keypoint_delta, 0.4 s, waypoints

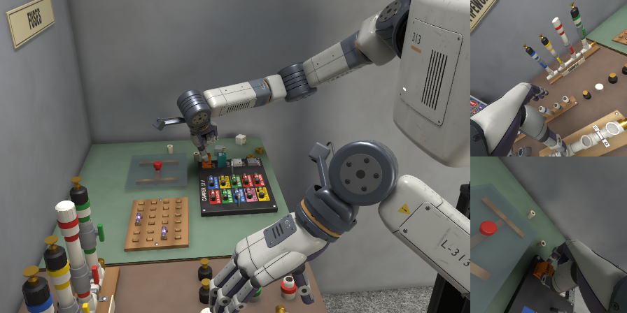R -89 579 1134, 22 98 3, -12 -1 99, 10, tips 15 31 124, 15 68 125, 6 45 63, -10 43 56, -22 41 51. L 38 425 416, 0 100 -1, 99 0 11, 96, tips 15 12 123, 21 -106 124, 4 -106 125, -13 -107 122, -28 -104 102. Base. Camera 629, 0 46 89, 100 0 0

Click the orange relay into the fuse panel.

R500499501502501483498500515t500487500i500510500m500500504r500499503l500499503 L500500500 B500500500
